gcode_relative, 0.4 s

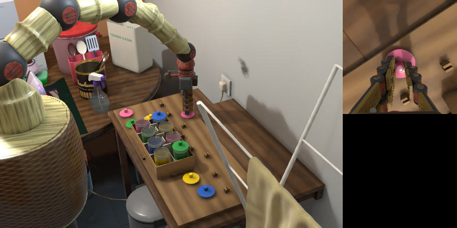R 662 384 54, -1 0 -100, -38 -92 0, 17. Base. Camera 253 -1132 1085, 18 81 -56, 97 -25 -5

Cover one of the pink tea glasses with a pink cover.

G91 G1 X0.0 Y0.0 Z0.0 A0.0 B-0.1 C0.0 S8.9
